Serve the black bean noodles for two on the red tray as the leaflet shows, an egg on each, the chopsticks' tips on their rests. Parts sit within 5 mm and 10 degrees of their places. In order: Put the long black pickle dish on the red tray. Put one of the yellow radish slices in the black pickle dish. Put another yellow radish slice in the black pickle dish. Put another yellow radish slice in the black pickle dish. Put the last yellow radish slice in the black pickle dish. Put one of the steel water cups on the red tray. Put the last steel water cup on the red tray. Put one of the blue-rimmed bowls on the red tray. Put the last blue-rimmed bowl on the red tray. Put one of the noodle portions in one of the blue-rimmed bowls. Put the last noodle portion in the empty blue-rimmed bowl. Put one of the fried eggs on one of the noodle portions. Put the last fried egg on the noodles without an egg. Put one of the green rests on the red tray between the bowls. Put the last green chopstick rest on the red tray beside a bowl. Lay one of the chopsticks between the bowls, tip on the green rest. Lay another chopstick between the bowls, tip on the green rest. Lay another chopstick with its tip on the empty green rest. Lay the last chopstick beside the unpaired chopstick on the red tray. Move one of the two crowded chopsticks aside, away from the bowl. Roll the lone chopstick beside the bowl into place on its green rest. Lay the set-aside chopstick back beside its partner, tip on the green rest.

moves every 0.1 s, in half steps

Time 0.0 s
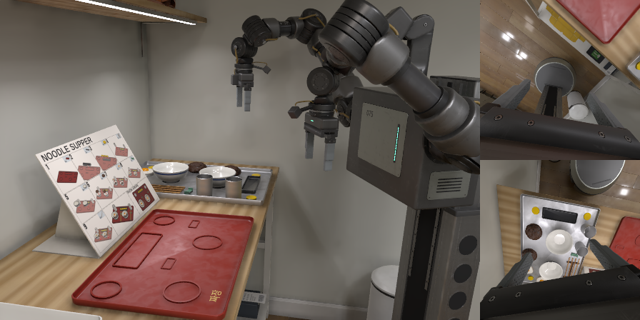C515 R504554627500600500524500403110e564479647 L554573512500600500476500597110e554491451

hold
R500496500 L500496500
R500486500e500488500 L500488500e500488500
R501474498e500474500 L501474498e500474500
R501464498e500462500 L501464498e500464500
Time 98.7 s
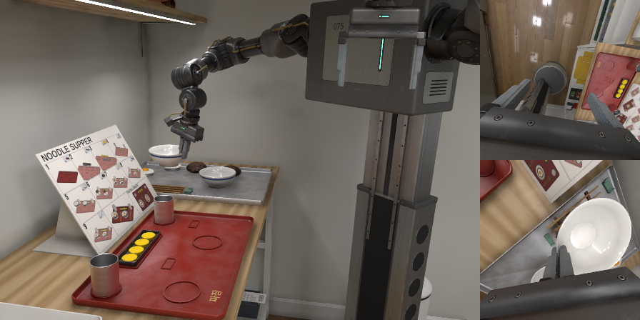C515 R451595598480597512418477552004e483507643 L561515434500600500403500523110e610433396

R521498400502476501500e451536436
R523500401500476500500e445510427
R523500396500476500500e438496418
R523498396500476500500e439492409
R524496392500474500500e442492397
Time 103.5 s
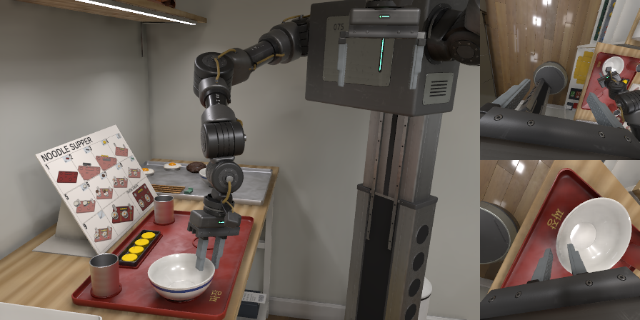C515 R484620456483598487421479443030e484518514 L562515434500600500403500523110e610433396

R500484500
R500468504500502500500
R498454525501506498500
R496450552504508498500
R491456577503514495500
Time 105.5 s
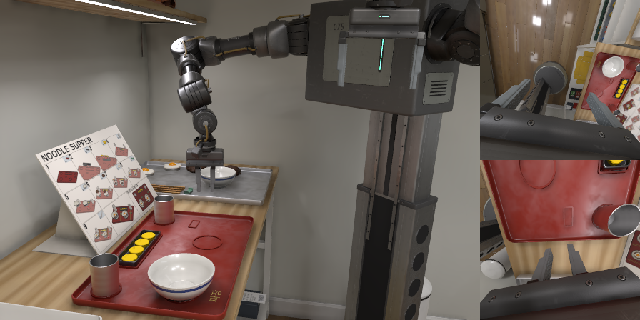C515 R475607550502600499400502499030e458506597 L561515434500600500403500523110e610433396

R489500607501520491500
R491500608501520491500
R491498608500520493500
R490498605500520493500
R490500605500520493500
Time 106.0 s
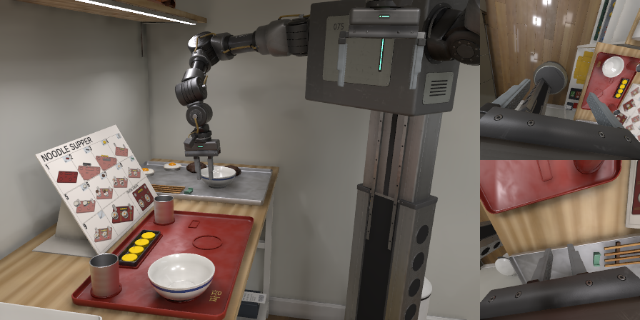C515 R473607579509600498402509517030e469501627 L562515434500600500403500523110e610433396

R492500606498520492500
R491500608498520492500
R490500605497520493500
R491500608497520493500
R490500605498520492500
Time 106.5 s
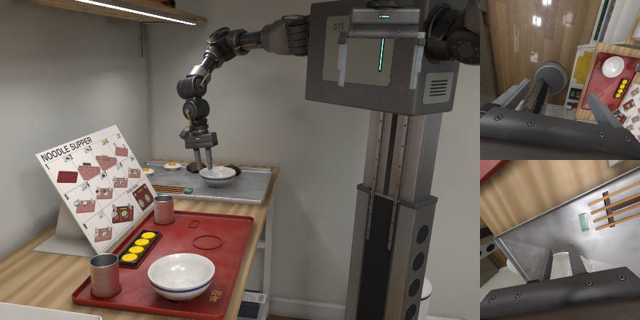C515 R470607605515599494407516533030e485496647 L562515434500600500403500523110e610433396

R488500604498520492500
R489504602499520494500
R492508594499518494500
R493510581498516496500
R494514558498512496500
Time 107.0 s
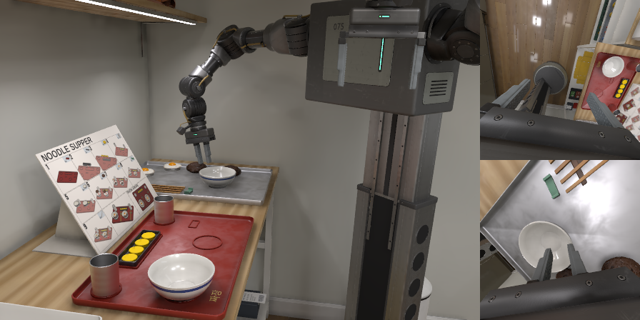C515 R468609632519597488416523549030e493494654 L562515434500600500403500523110e610433396

R495518537
R498512515500502500500
hold
hold
hold
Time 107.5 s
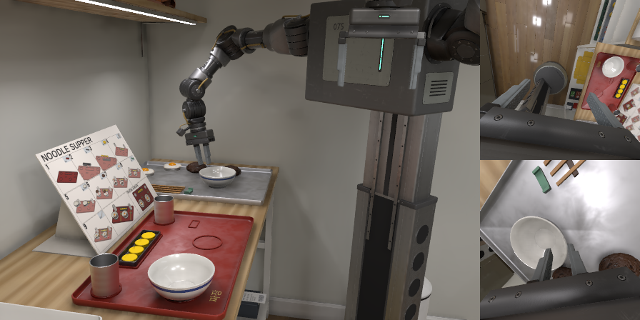C515 R467611635520597487417523550030e492494653 L562515434500600500403500523110e610433396

R499520502
R497542501
R497546501
R498534499
R500520500
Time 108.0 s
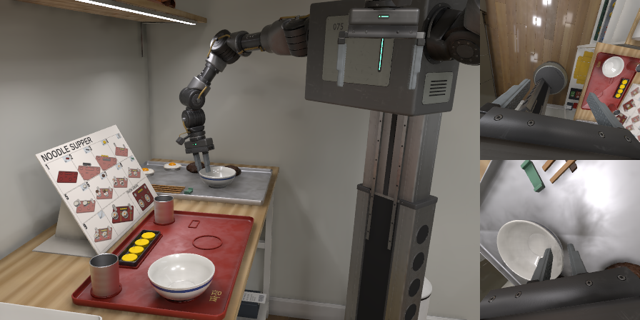C515 R467620635520597487417524550030e488498649 L561515434500600500403500523110e610433396

R502510501
R503504499500500500500
hold
hold
R500500500500500500470
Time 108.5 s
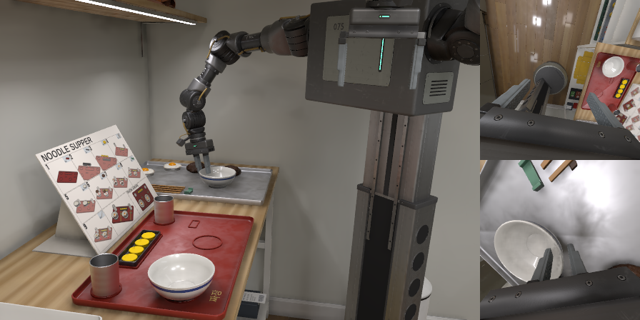C515 R467621636520597487417524550030e487499648 L562515434500600500403500523110e610433396

hold
R500500500
hold
hold
hold
hold
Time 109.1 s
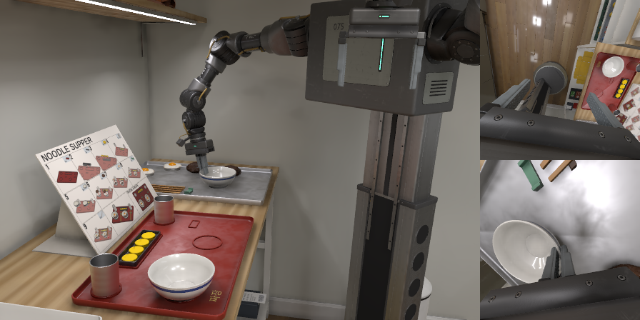C515 R467621636520597488417523550006e487499648 L562515434500600500403500523110e610433396

hold
R501482498
R501466491500502500500
R503458466500506500500
R505458437498510499500
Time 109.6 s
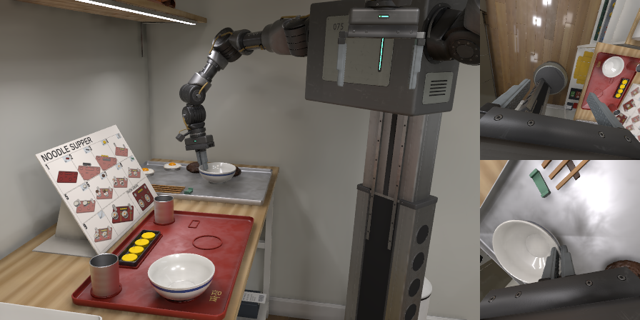C515 R467614631519597487418523553006e490496651 L562515434500600500403500523110e610433396

R508466410499514497500
R508478394499516497500
R507488388499518497500
R507492388498518499500
R509496389498518499500
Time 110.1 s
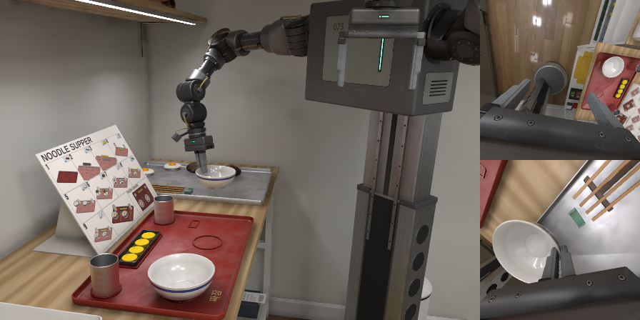C515 R469610603517597485428523565006e486497648 L561515434500600500403500523110e610433396

R510498388498518499500e455514455
R510498388498516499500
R506496386498516499500
R509498389499518497500
R509498389498518499500
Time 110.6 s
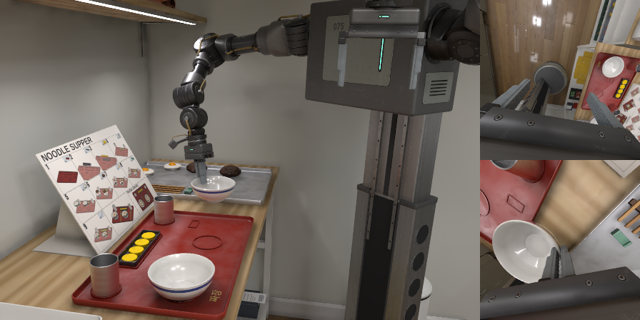C515 R471610573514597482440523577006e473502633 L561515434500600500403500523110e610433396

R510498390498518499500
R509498389498518499500
R508498387498516499500e459520412
R508500387498516499500e462518407
R508502387498518499500
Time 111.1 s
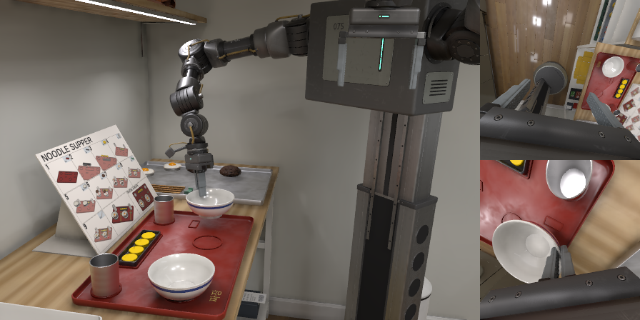C515 R473611543511597480453523585006e462508611 L562515434500600500403500523110e610433396

R509506389498518499500
R506514402497516501500
R507520414497514501500
R506524442498508499500
R502524468498504499500
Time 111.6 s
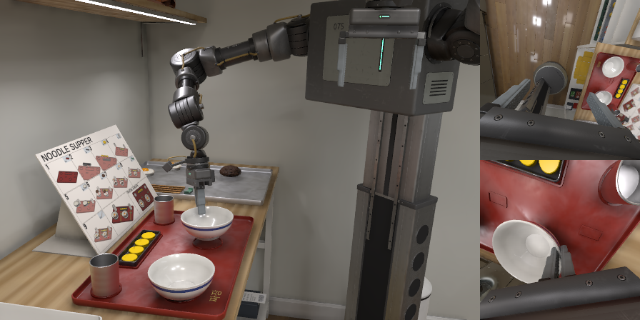C515 R475616521509597479464523590006e459516589 L562515434500600500403500523110e610433396

R500516488
hold
hold
hold
hold
R502502501500500500500
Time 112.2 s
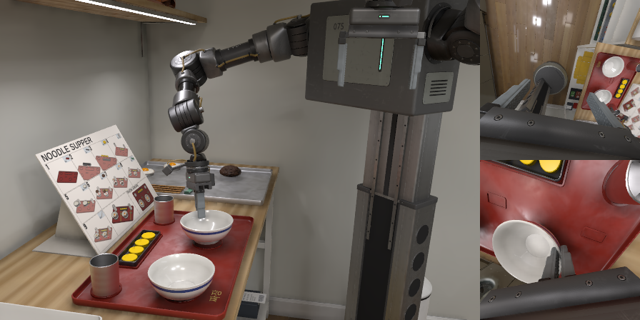C515 R475617520509597478464524590006e459518588 L562515434500600500403500523110e610433396

R502508501501500503500
R503510502
R502508501
R502506501
hold
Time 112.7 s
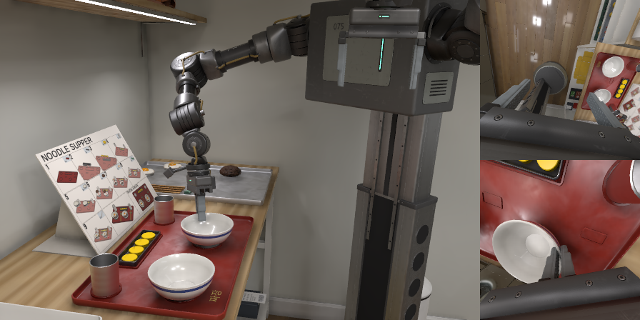C515 R475620521507597479464522591006e459519587 L562515434500600500403500523110e610433396

R500500500
hold
R500500500500500500524
hold
hold
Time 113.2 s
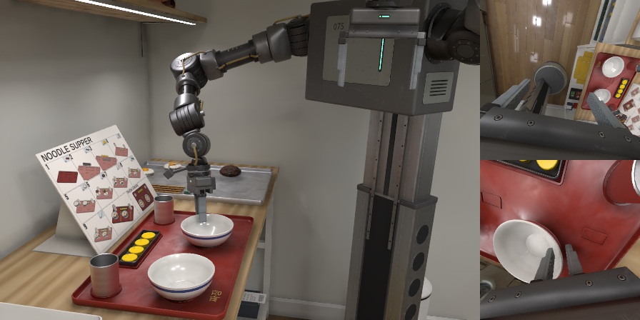C515 R475620520507598479464522591030e459519587 L562515434500600500403500523110e610433396

hold
hold
hold
R500484500
R501466503
R504460524501500503500
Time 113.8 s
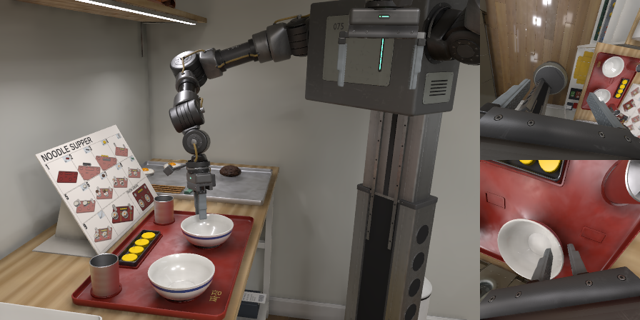C515 R475617521507597479464522591030e459517588 L562515434500600500403500523110e610433396

R507466549502498504540
R511480580501498506540e505474570
R513494603501498506540
R513500613503498507540
R514500616502496508540
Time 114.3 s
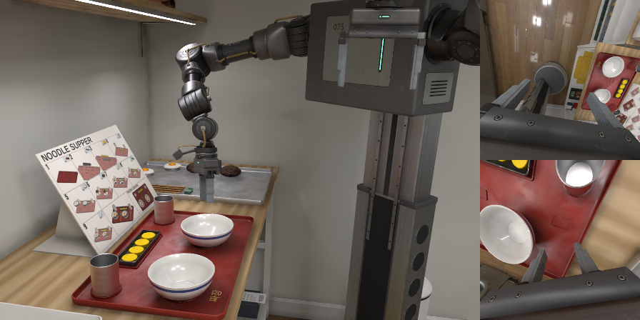C515 R477612542502598481462519590060e462512608 L562515434500600500403500523110e610433396

R515500614502496508540
R515500614502498508531
R515502614502498508500
R512500615502498508500
R512500615502498508500
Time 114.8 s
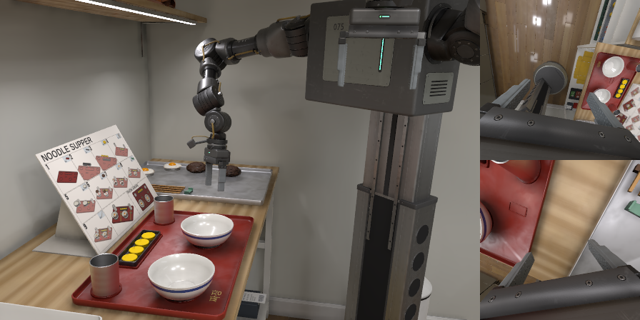C515 R481612573495598482458514590105e476506636 L562515434500600500403500523110e610433396

R513500613502498508500
R515500611502498508500
R513498613502498508500
R512498612502498508500
R513500613502498508500
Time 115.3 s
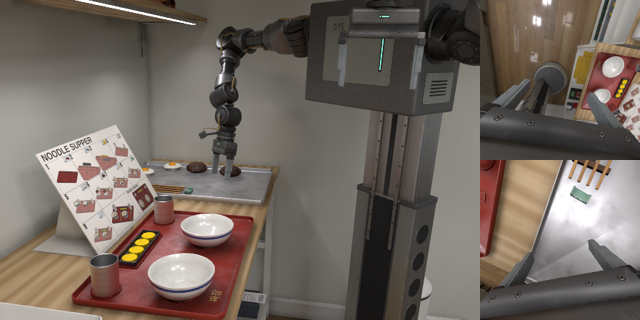C515 R485612604488598484455509589105e495494655 L562515434500600500403500523110e610433396

R513500613502498508500e556460538
R513500610502498508500
R512500612502500508500
R515500611502500508500e515466507
R515502614502498508500e493474496
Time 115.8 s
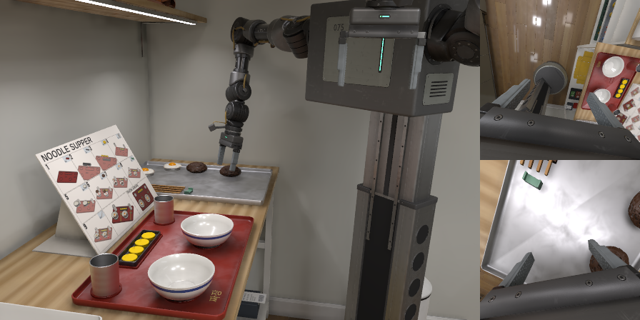C515 R488612634481597485454504589105e506484661 L562515434500600500403500523110e610433396

R512504612502498508500e483492489
R508508602502498508500e475512487
R509510591500498507500e470526483
R509514565498500506500e473534487
R508520540500500504500e484538492
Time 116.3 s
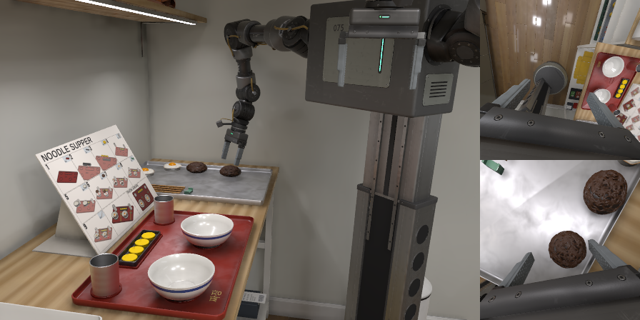C515 R492615659475596485452501588105e499487658 L562515434500600500403500523110e610433396

R501510517e490520496
hold
R500500500
hold
R500502500
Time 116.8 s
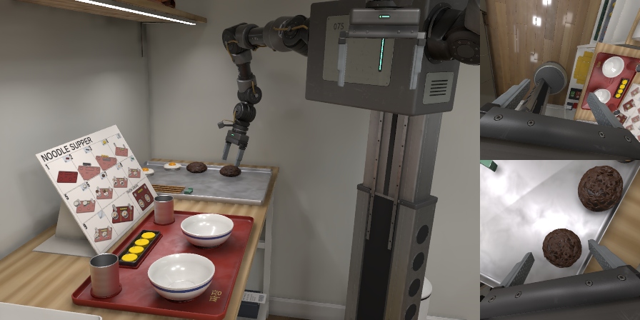C515 R492616662474595485452500588105e498490657 L562515434500600500403500523110e610433396

R498516499
R498532499
R498534499
R500528500
R500518500
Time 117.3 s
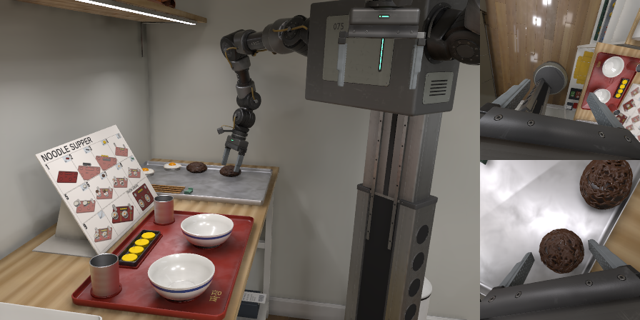C515 R491623661474595485452500588105e497497656 L561515434500600500403500523110e610433396

R500508500
R502502501
hold
R500500500
R500500500500500500478
hold
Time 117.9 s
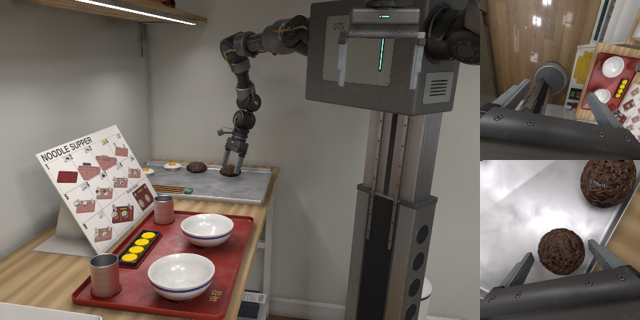C515 R491624661474595485452500588105e496499656 L562515434500600500403500523110e610433396

R500500500
hold
hold
hold
hold
hold
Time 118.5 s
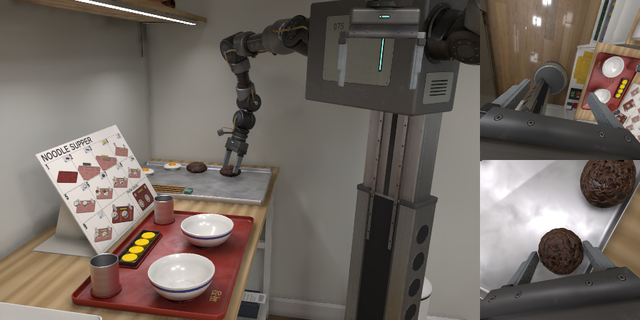C515 R491624662474595486452500588086e496499656 L562515434500600500403500523110e610433396

R500484500
R499464497
R499440490
R499424476
R497418453e516408505
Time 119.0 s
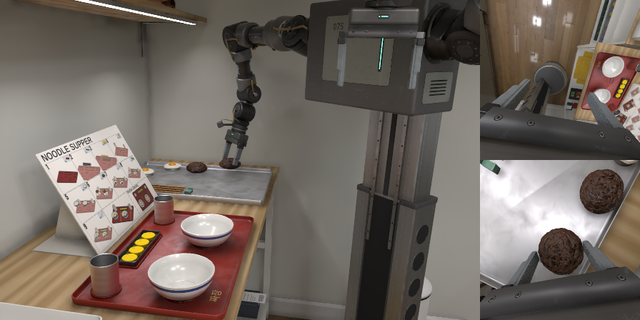C515 R491613659474595486452500588086e499486658 L561515434500600500403500523110e610433396

R495422430e519412500
R492440412500498500500
R489458398
R489472394498498499500
R490484389498498499500
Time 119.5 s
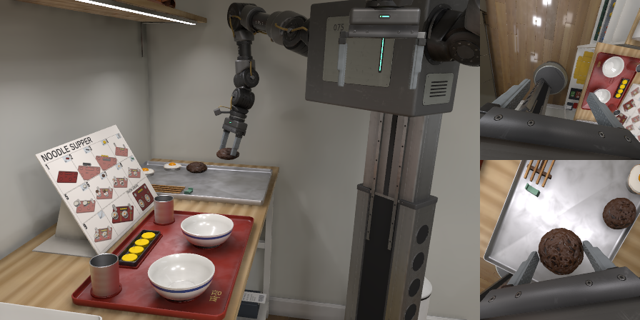C515 R489599636474596486451500587086e502470657 L562515434500600500403500523110e610433396

R489492391500496500500
R490498389
R490500389498498499500
R490498389
R492498390498498499500
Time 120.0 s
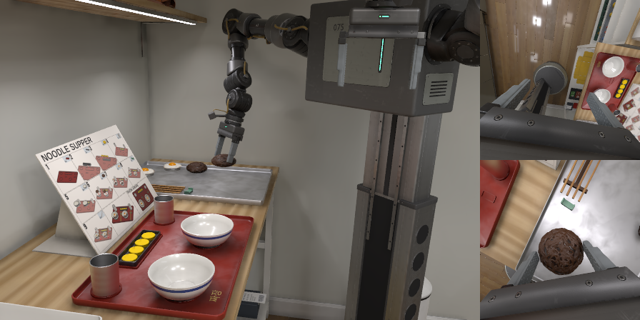C515 R486598609475596485449500586086e497480656 L562515434500600500403500523110e610433396

R492500390
R491500388500498500500
R490500389500498500500
R489500391500498500500e437616424
R488500388500498500500e425612391
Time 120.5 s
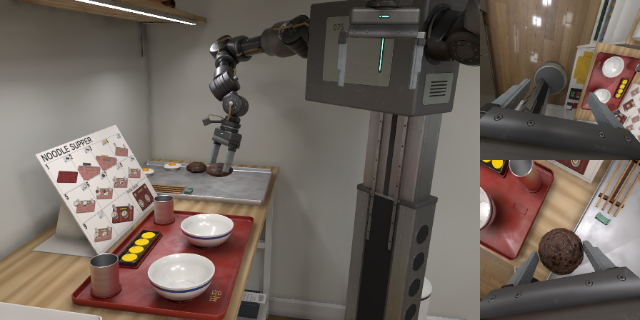C515 R484598577475596484448501585086e485507645 L562515434500600500403500523110e610433396

R487500390e417590369
R490500389500498500500e416558352
R490500389e418524341
R491500392503498499500e428498341
R491500392503498499500e442480345
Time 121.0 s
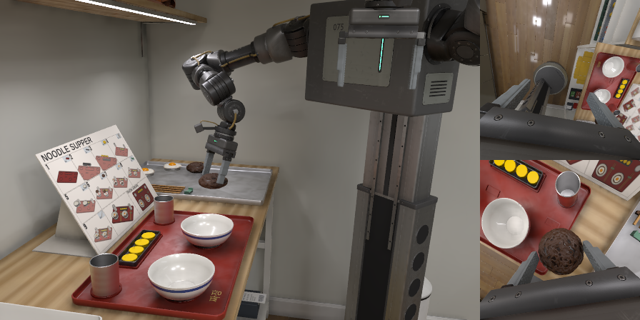C515 R480598546475595483446501584086e464519607 L561515434500600500403500523110e610433396

R492500393e456468353
R492498390500498500500e469458359
R492498390500496500500e480448364
R492498390e492454374
R491498392500498500500
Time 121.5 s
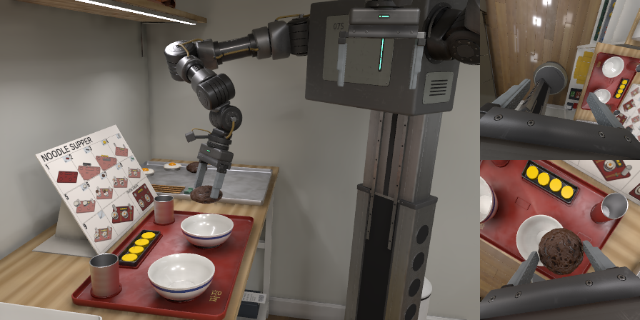C515 R477598517475595483444500583086e456509570 L562515434500600500403500523110e610433396

R491496392
R490496389500498500500
R492498390
R492498393498498499500
R491500392498496499500
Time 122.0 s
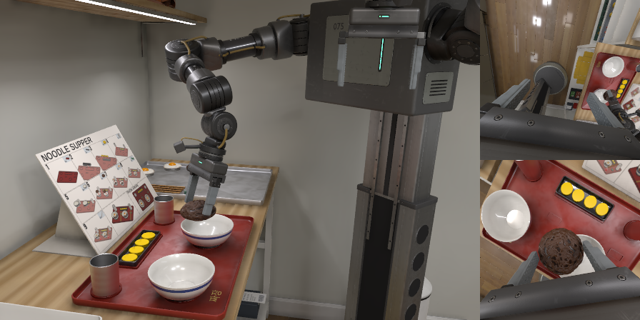C515 R475598487476596483443500582086e461508547 L562515434500600500403500523110e610433396

R491502392
R492508390499498502500
R491514392499498502500
R490528396
R492540405
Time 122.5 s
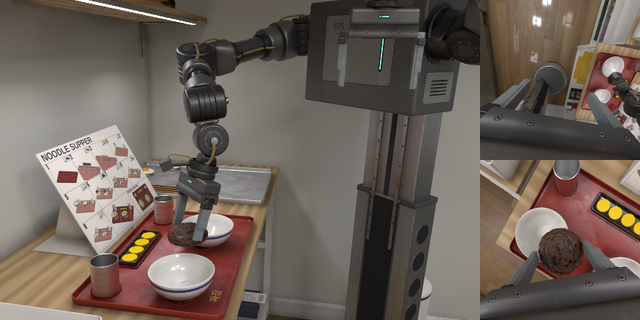C515 R472602458477596483441500581086e473511524 L562515434500600500403500523110e610433396

R495556426499498502500
R494564449
R496558473
R498542489
R498522499
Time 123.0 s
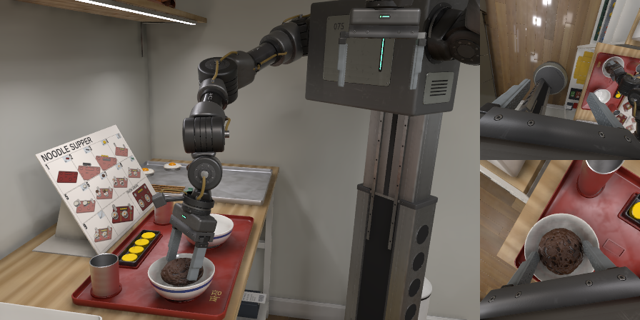C515 R471616445476596482441500580086e488521512 L562515434500600500403500523110e610433396

R501508503
hold
hold
R499506502
R499514502
